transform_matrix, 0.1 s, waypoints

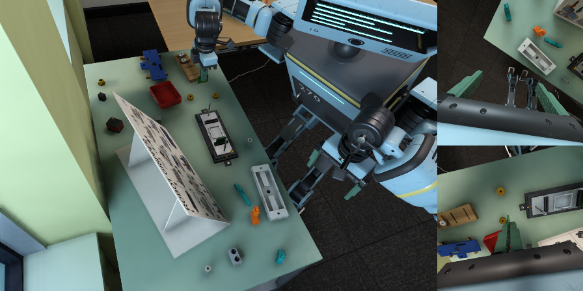R 342 -350 141, 1 0 -100, 32 95 0, 4. L 380 206 227, 0 0 -100, 0 -100 0, 110. Base. Camera 888 267 874, -43 -39 -81, -75 65 9
right matrix: -0.948 0.317 0.006 0.342 0.317 0.948 -0.001 -0.350 -0.006 0.001 -1.000 0.141; gripper: 0.004
left matrix: 1.000 0.001 0.000 0.380 0.001 -1.000 0.000 0.206 0.000 0.000 -1.000 0.227; gripper: 0.110
base: 0.000 0.000 0.000

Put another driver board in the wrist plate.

right matrix: -0.943 0.334 0.010 0.360 0.334 0.943 0.002 -0.299 -0.009 0.005 -1.000 0.151; gripper: 0.000
base: 0.000 0.001 0.000
